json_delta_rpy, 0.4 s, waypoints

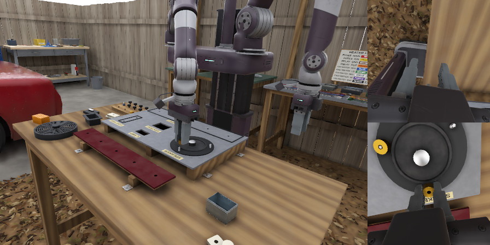R 391 166 93, 0 -1 -100, 6 100 -1, 18. L 103 432 133, 0 0 -100, 100 -6 0, 38. Base. Camera 913 643 413, -69 -63 -35, -68 73 5

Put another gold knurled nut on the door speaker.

{"right": {"position": {"x": 3.4, "y": 1.2, "z": -2.9}, "rotation": {"roll": 0.3, "pitch": -0.1, "yaw": 0.3}, "grip": 0.00}, "left": {"position": {"x": -0.2, "y": -0.4, "z": 0.0}}}
